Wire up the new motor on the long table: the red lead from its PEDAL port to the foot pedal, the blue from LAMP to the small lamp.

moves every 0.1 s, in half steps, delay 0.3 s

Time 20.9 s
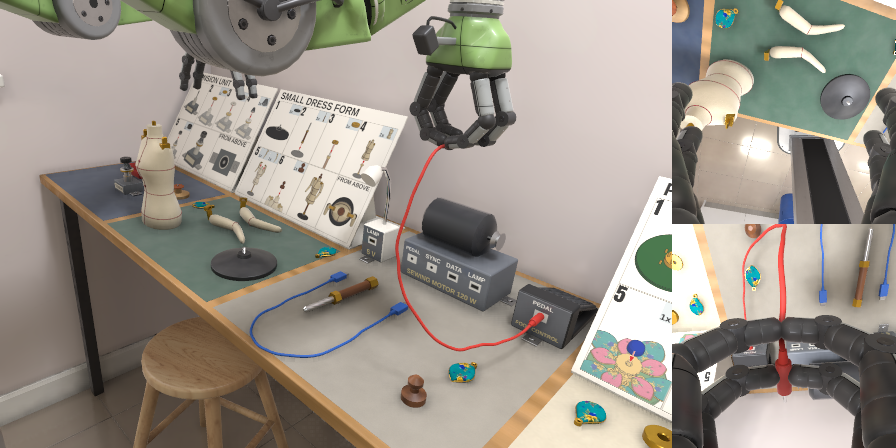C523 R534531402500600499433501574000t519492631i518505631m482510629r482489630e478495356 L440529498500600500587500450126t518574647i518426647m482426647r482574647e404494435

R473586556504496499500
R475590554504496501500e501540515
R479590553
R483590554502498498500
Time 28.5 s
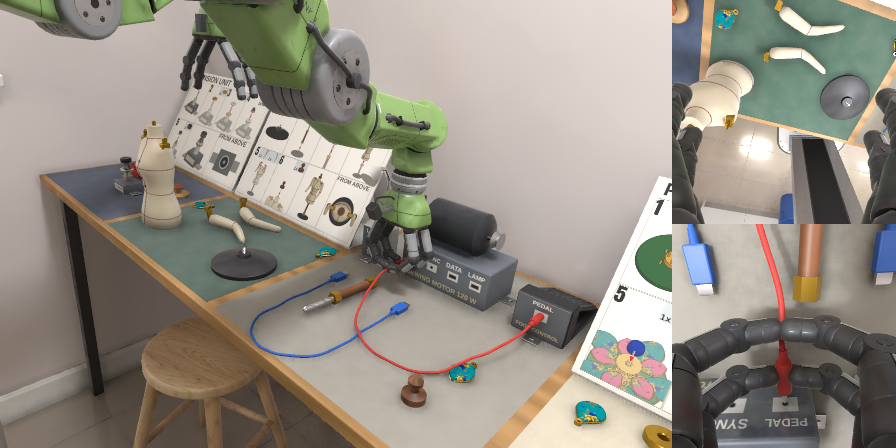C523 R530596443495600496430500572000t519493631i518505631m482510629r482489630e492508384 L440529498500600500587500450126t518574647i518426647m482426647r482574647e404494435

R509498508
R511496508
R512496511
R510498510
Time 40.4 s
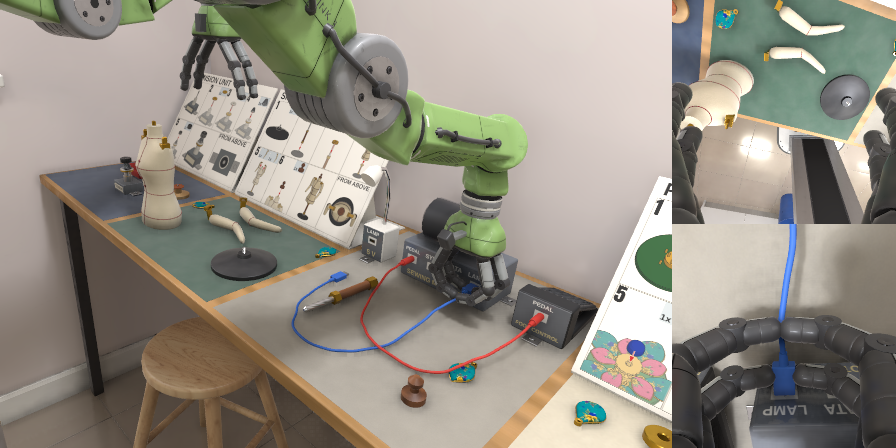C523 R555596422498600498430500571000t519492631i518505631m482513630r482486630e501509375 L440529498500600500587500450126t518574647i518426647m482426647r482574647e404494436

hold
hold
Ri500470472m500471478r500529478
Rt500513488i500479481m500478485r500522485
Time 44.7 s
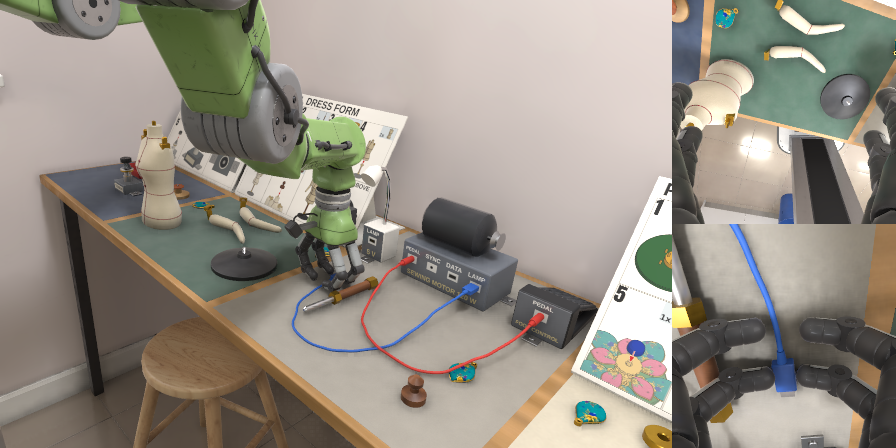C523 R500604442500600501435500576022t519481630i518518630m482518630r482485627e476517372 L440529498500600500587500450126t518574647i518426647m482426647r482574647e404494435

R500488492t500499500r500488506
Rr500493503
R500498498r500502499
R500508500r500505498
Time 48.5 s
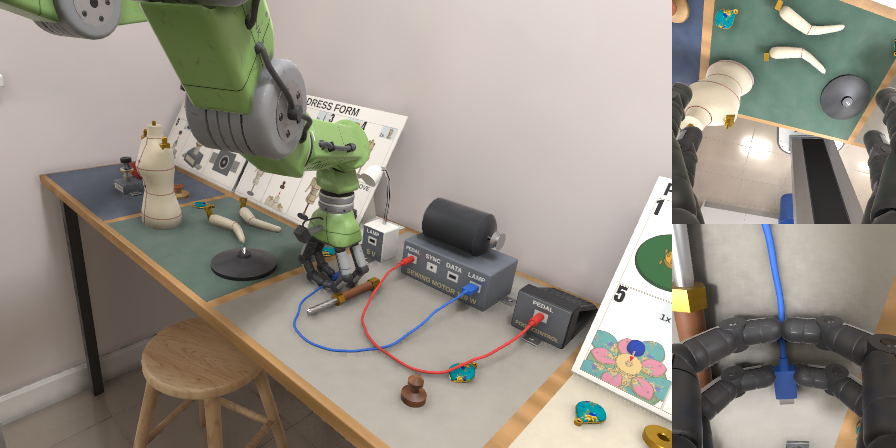C523 R502605442499600500423499564000t519492631i518506631m482514630r482486630e477516373 L440529498500600500587500450126t518574647i518426647m482426647r482574647e404494435

R516450542517510485500
R525488560518510483500
R529524557515508485500
R528540542513506488500
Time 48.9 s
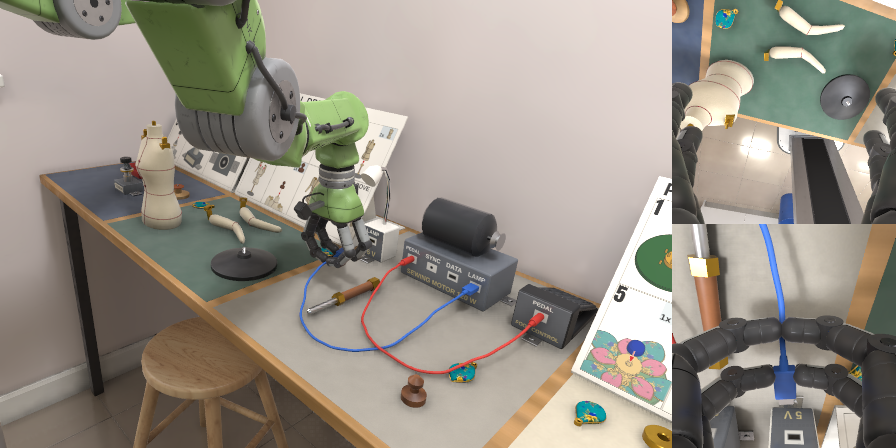C523 R503592445505600505424500565000t519492631i518506631m482514630r482486630e475516369 L440529498500600500587500450126t518574647i518426647m482426647r482574647e404494435

R523542527507504493500
R517530516505502497500
R509516506
hold
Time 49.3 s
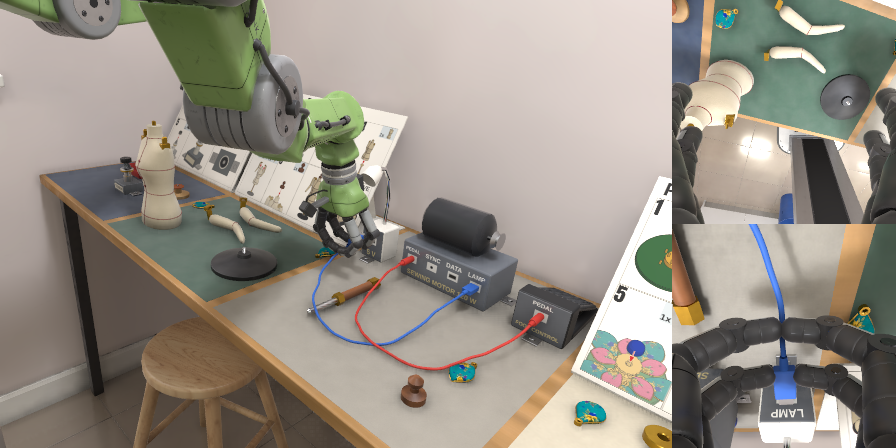C523 R510596457516597516429501570000t519492631i518506631m482514630r482486630e477515376 L440529498500600500587500450126t518574647i518426647m482426647r482574647e404494435

hold
hold
hold
hold
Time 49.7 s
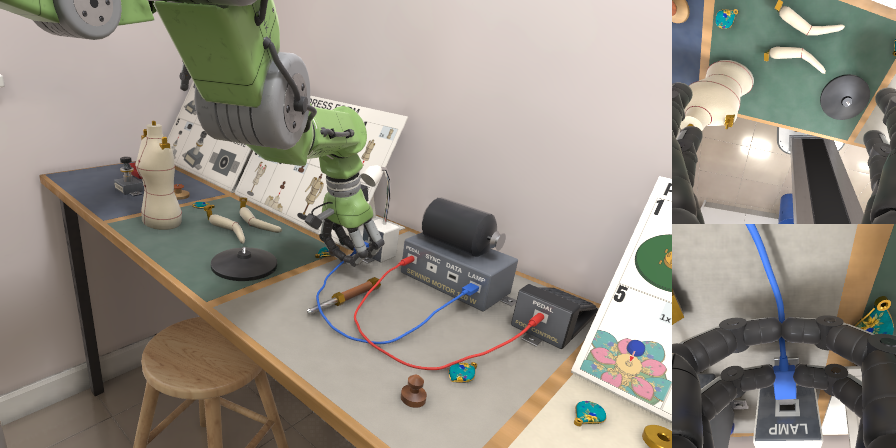C523 R511599459517597517429500571000t519492631i518506631m482514630r482486630e478515378 L440529498500600500587500450126t518574647i518426647m482426647r482574647e404494435

hold
hold
hold
hold
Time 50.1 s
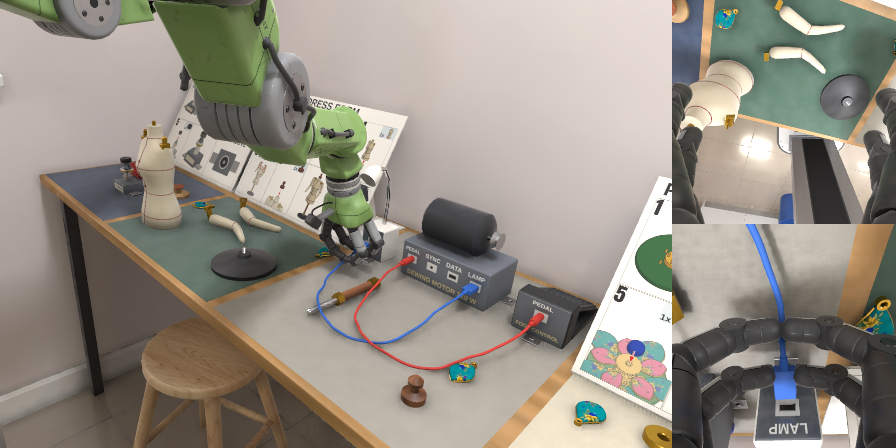C523 R511599459517597517429500571000t519492631i518506631m482514630r482486630e478515378 L440529498500600500587500450126t518574647i518426647m482426647r482574647e404494435

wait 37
R500500502500502500500
R501500506500504500500
R502500509502506500500
R505502507
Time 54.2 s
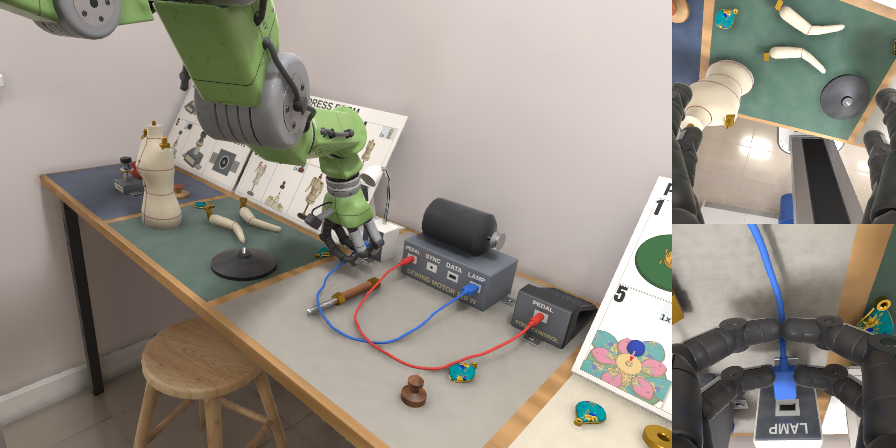C523 R511599459517597517429500571000t519492631i518506631m482514630r482486630e478515378 L440529498500600500587500450126t518574647i518426647m482426647r482574647e404494435

R505500505
R505498505
R505498503
R505498503
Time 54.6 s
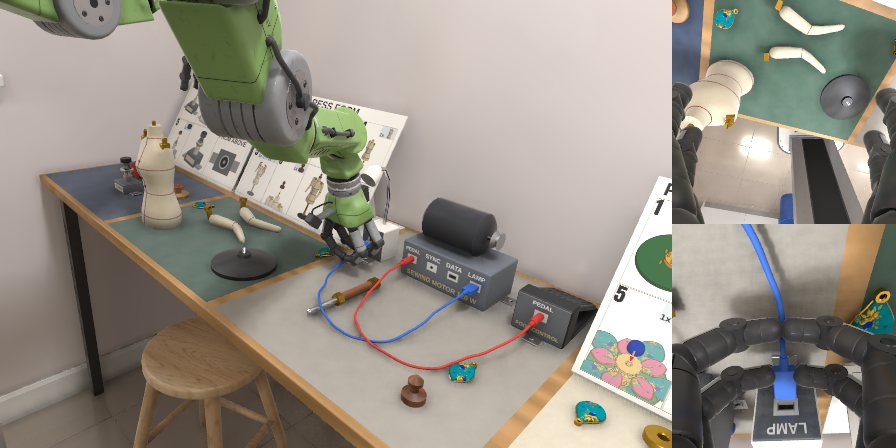C523 R512600460517597517431500573000t519492631i518506631m482514630r482486630e478514380 L440529498500600500587500450126t518574647i518426647m482426647r482574647e404494435

R505496503500500498500
R504492503503500496500
R502490502505500495500
R502488502505500495500
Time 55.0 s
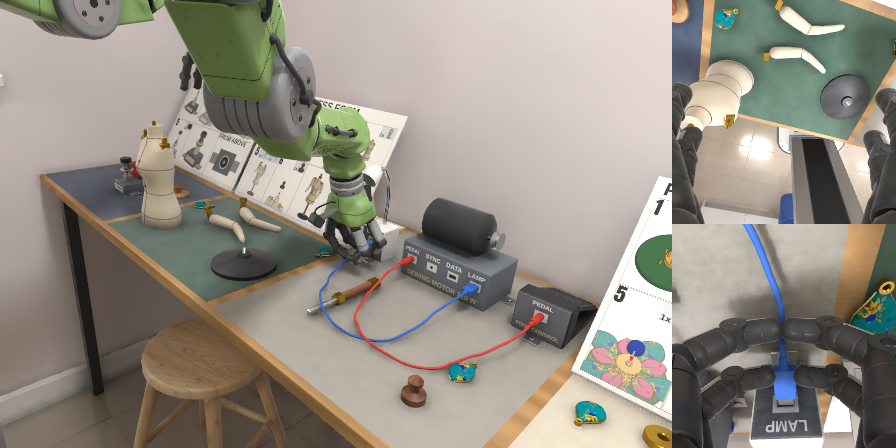C523 R513600462517597517431500573000t519492631i518506631m482514630r482486630e479514381 L440529498500600500587500450126t518574647i518426647m482426647r482574647e404494435

R502488500505500495500
R502488500505500493500
R502486502507500493500
R502486502507500493500
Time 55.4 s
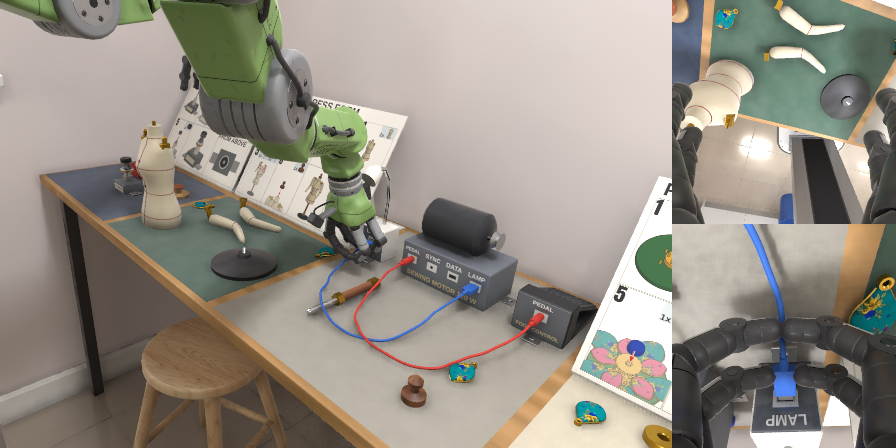C523 R513599462520596519431500573000t519492631i518506631m482514630r482486630e478514380 L440529498500600500587500450126t518574647i518426647m482426647r482574647e404494435

R502488500
R500492500503500496500
hold
hold
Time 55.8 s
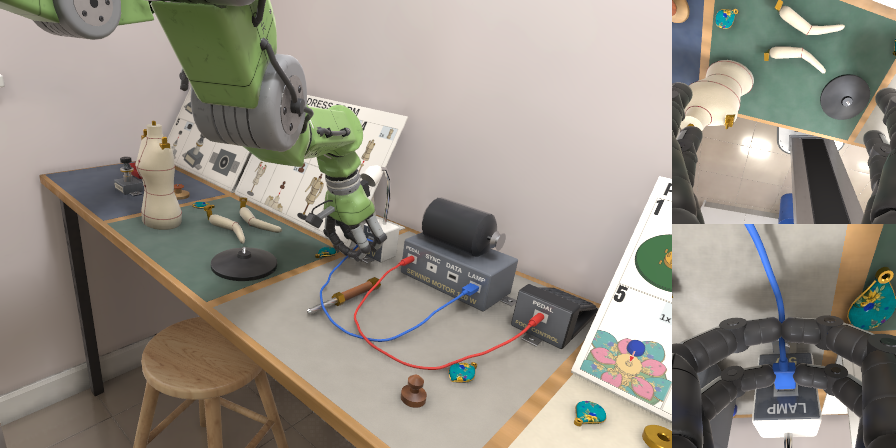C523 R514597462524594523431500573000t519492631i518506631m482514630r482486630e477516377 L440529498500600500587500450126t518574647i518426647m482426647r482574647e404494435

Rt500510493i500485490m500486492r500514492
R502500500505500495500t500516488i500477482m500478485r500523485
R504504501510500492500t500520483i500471474m500472477r500529478
R505504503510500492500t500521483m500471477
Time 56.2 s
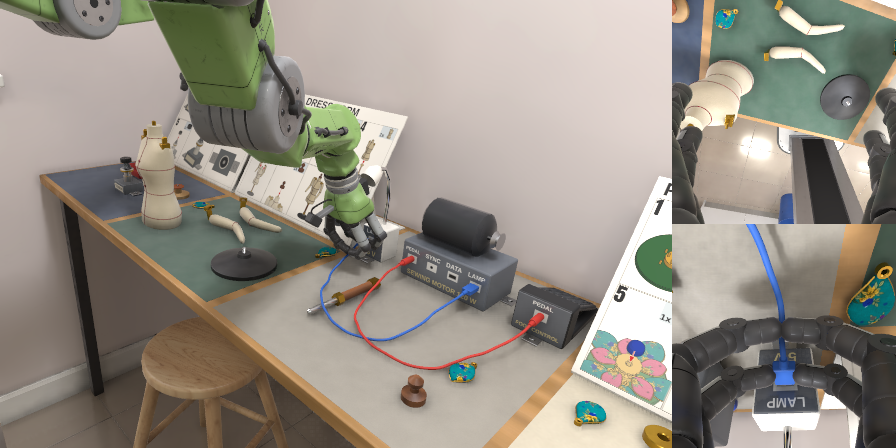C523 R514596462525594523431500573000t519492631i518506631m482514630r482486630e476516376 L440529498500600500587500450126t518574647i518426647m482426647r482574647e404494435

R507502505505500493500i500471474
R509500508503500496500
R512498511
R514496513
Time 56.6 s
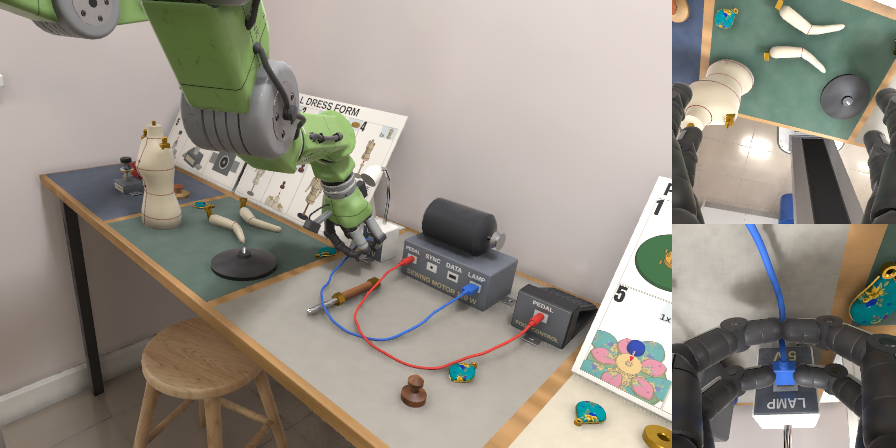C523 R514597462529591528431500573000t519493631i518506630m482514630r482486630e475517374 L440529498500600500587500450126t518574647i518426647m482426647r482574647e404494435

R514496513
R512496511
R514496513
hold
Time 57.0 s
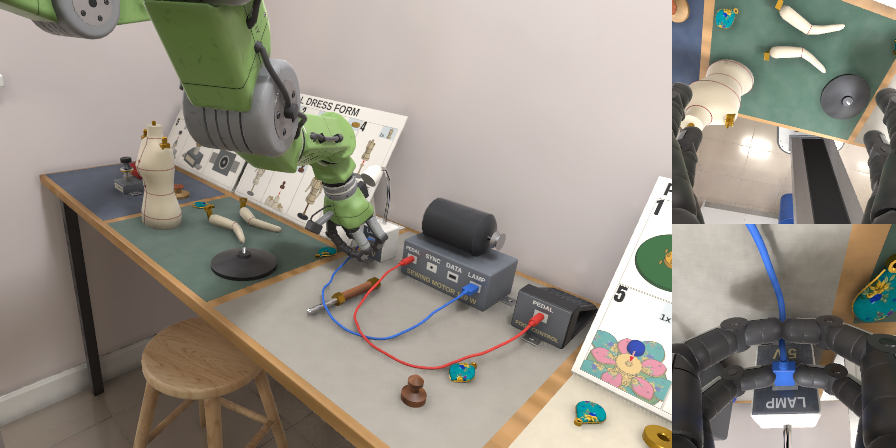C523 R515598464530591528431500573000t519493631i518506630m482514630r482486630e476517375 L440529498500600500587500450126t518574647i518426647m482426647r482574647e404494435

Rm500471478r500530478
R510494510
R507494507
R504496503
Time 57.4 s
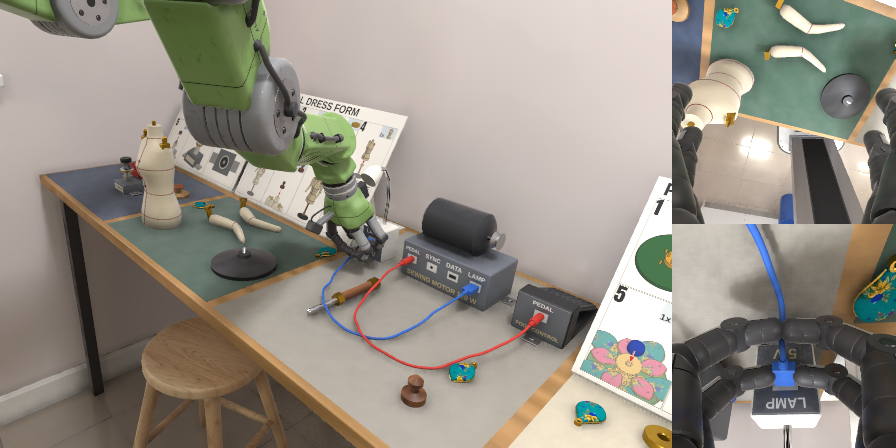C523 R515598464530591528431500573000t519493631i518506630m482514630r482486630e476516376 L439529498500600500587500450126t518574647i518426647m482426647r482574647e404494436

hold
hold
hold
R500496500
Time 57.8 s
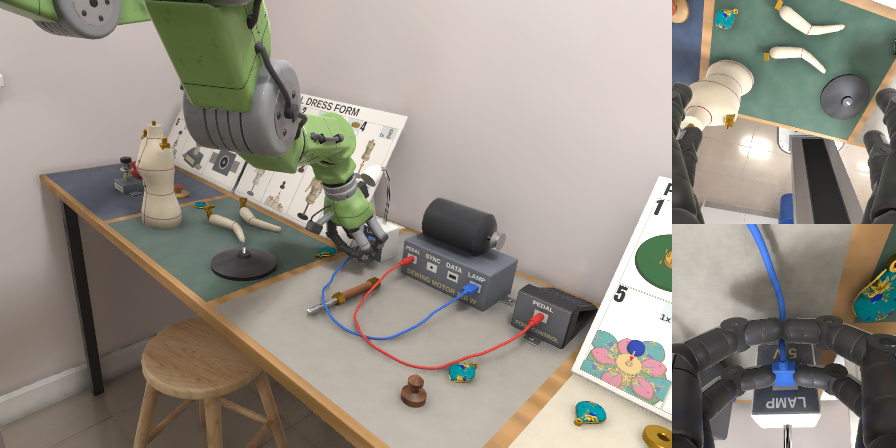C523 R515598463530591529431500573000t519493631i518506630m482514630r482486630e476517375 L440529498500600500587500450126t518574647i518426647m482426647r482574647e404494436

R496496497
Ri500470474m500471477
R498496498r500530477
hold
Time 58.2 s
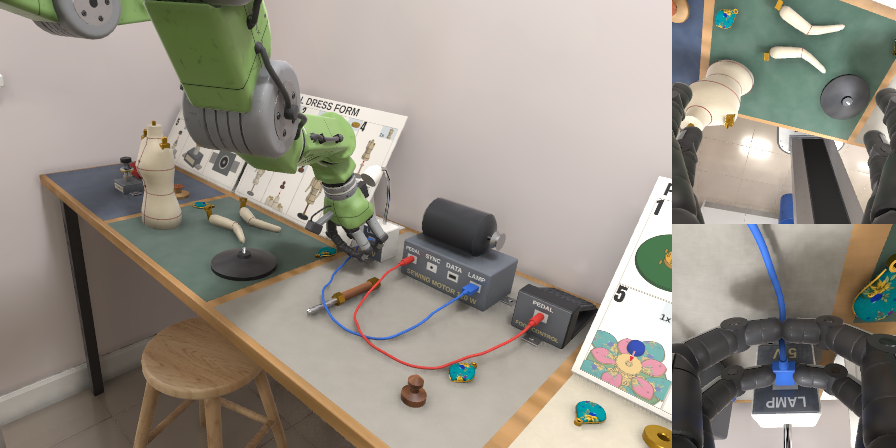C523 R515598463530591529431500573000t519493631i518506630m482514630r482486630e476517375 L440529498500600500587500450126t518574647i518426647m482426647r482574647e404494436

hold
Rt499517486i500474478m500474480r500527480
Rt499505493i500489490m500486490r500514490
Rt500489499i500510498m500504498r500497498
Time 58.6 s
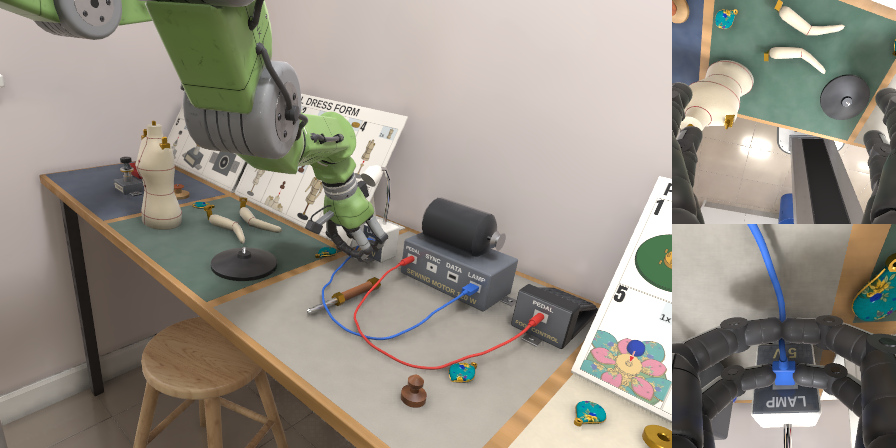C523 R515597463530591529431500573000t519493631i518506630m482514630r482486630e476517375 L440529498500600500587500450126t518574647i518426647m482426647r482574647e404494435

Rt500483501i500519500m500510500r500490500
Rt500483503i500521502m500512501r500489501
Rt500491501i500512502
Rt500498500i500504501m500503501r500497501
Rt500501499
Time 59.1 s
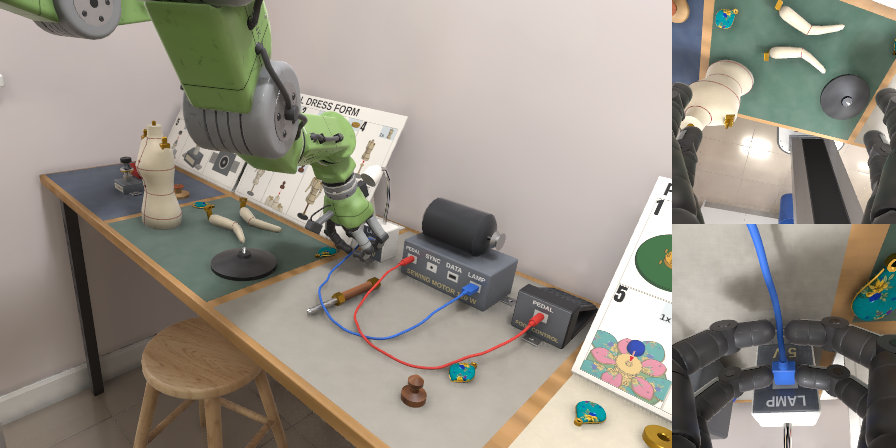C523 R515597463530591529431500573013t518483630i518513628m482517629r482483629e476517375 L440529498500600500587500450126t518574647i518426647m482426647r482574647e404494435

Rr500501500
Rt500501500
R492492490
R478478477
R463462462
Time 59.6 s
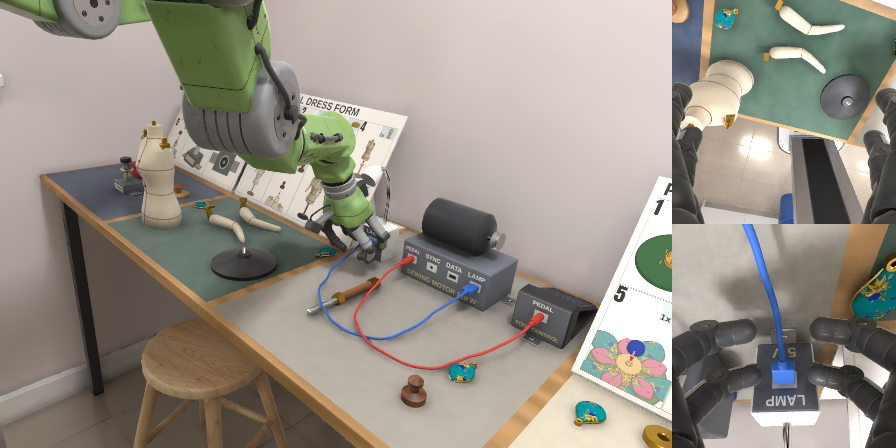C523 R515597463530591529431500573033t518475630i518524631m482524631r482475631e475517374 L440529498500600500587500450126t518574647i518426647m482426647r482574647e404494435

R451452451
R449452447497500504500
R452456452490500510500
R461462460484500517500
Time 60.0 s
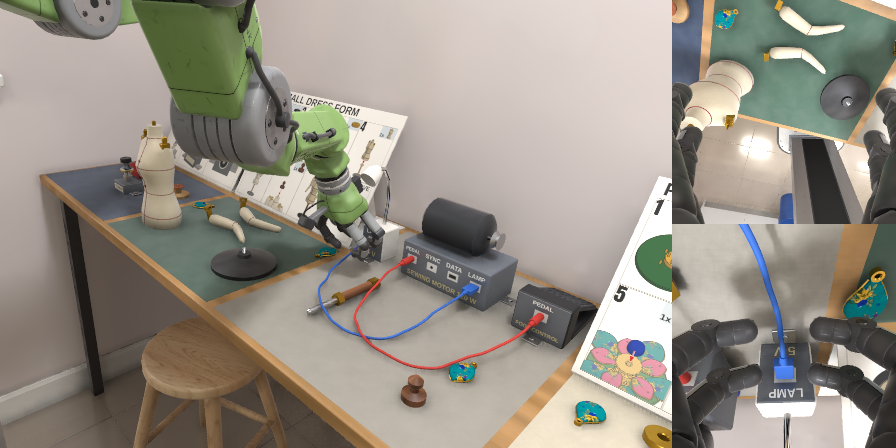C523 R511593460530591529431500573033t518476631i518524631m482524631r482476631e473518368 L440529498500600500587500450126t518574647i518426647m482426647r482574647e404494435

R467470469479500522500
R473474474477500524500
R474474476475500524500
R475474473477500524500
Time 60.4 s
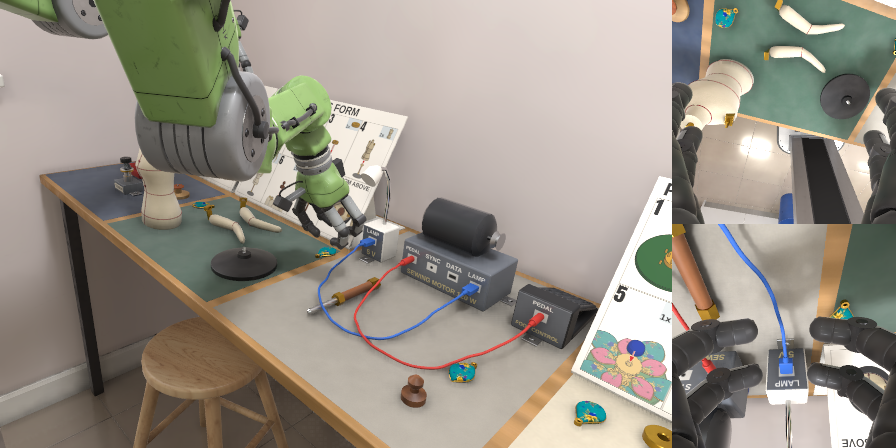C523 R501584449524594524431499573033t518476631i518524631m482524631r482476631e470518359 L440529498500600500587500450126t518574647i518426647m482426647r482574647e404494435

R473474470477500522500
R476480475482500517500
R488488487
R497496495497500504500
